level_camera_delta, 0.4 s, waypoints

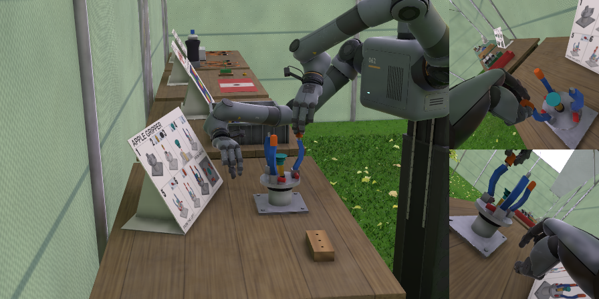R 21 578 1633, 12 86 -49, 22 -50 -84, 16, tips 16 24 123, 26 69 125, 6 44 75, -13 40 66. L 214 417 1560, -7 100 -3, 29 6 95, 11, tips 18 -33 123, 25 -62 125, 6 -60 124, -14 -43 56. Base. Camera 1510, -1 29 96, 100 2 0

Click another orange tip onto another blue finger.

R500500500500500500499t500500500i500500500m500500500r500500500 L498505499501499499489t503472488i499515494m500513494r500500500 B500500500
